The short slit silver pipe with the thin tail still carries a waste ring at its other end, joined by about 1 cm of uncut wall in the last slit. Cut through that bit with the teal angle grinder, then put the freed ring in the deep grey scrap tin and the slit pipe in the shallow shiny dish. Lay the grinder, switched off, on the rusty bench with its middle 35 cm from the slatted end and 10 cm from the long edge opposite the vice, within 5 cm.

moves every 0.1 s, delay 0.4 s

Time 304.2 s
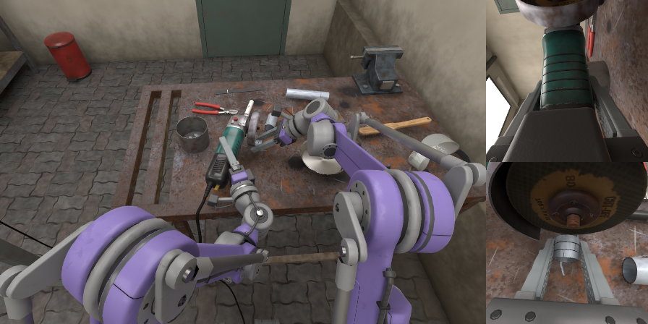C553 R508662390432571518528502596035e545571288 L484641372463501593500600499060e473565269

hold
hold
hold
hold
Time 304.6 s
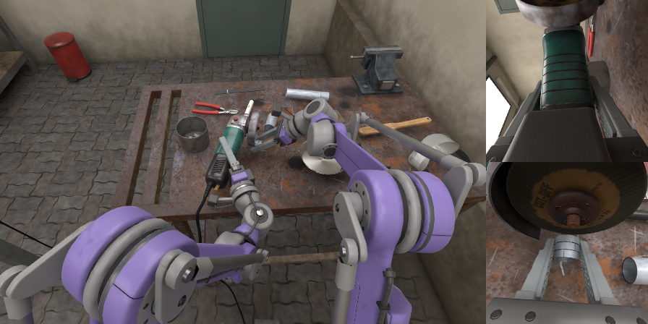C553 R508662390432571518528502596035e545571288 L484641372463501593500600499060e473565269

hold
hold
hold
hold
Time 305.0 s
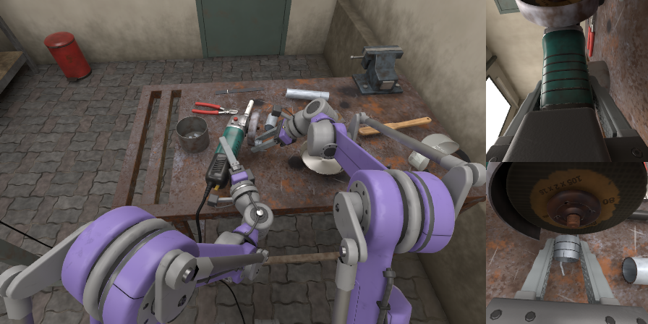C553 R508662390432571518528502596035e545571288 L484641372463501593500600499060e473565269

hold
hold
hold
hold
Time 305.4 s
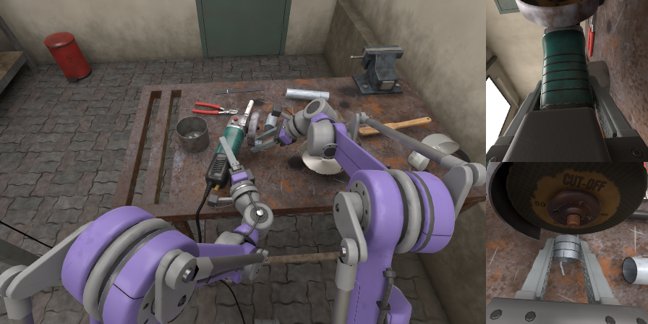C553 R508662390432571518528502596035e545571288 L484641372463501593500600499060e473565269

hold
hold
hold
hold
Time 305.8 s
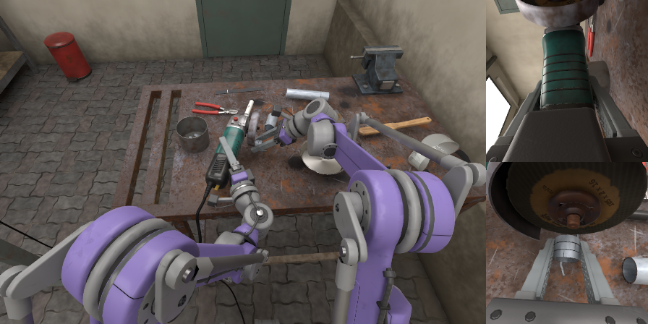C553 R508662390432571518528502596035e545571288 L484641372463501593500600499060e473565269

hold
hold
hold
hold
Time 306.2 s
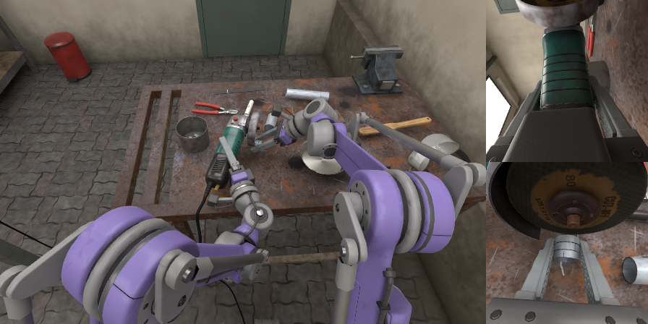C553 R508662390432571518528502596035e545571288 L484641372463501593500600499060e473565269

hold
hold
hold
hold
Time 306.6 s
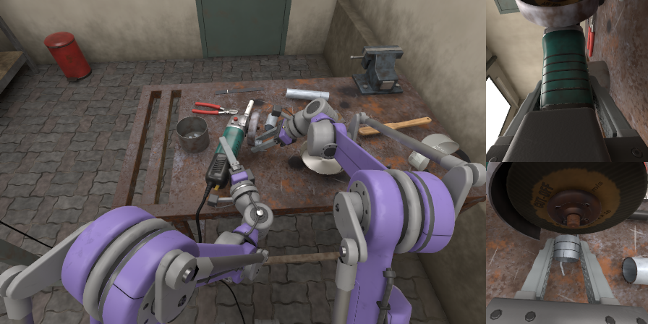C553 R508662390432571518528502596035e545571288 L484641372463501593500600499060e473565269

hold
hold
hold
L502500497502500500500
